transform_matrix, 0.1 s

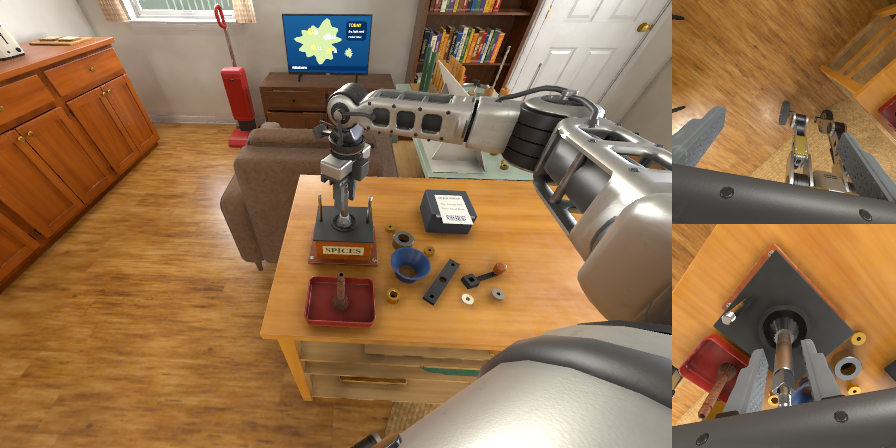R 508 -257 165, 0 0 -100, 46 -89 0, 34. L 417 288 426, 0 0 -100, 0 -100 0, 110. Base. Head -27 46. Camera 112 -36 548, 62 -31 -72, -45 -89 0
right matrix: 0.888 0.460 0.000 0.508 0.460 -0.888 0.004 -0.257 0.002 -0.003 -1.000 0.165; gripper: 0.034
left matrix: 1.000 -0.001 -0.001 0.417 -0.001 -1.000 -0.002 0.288 -0.001 0.002 -1.000 0.426; gripper: 0.110
base: 0.000 0.000 0.000
head: -0.465 0.797

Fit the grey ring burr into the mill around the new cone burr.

right matrix: 0.888 0.460 0.001 0.508 0.460 -0.888 0.004 -0.257 0.003 -0.003 -1.000 0.172
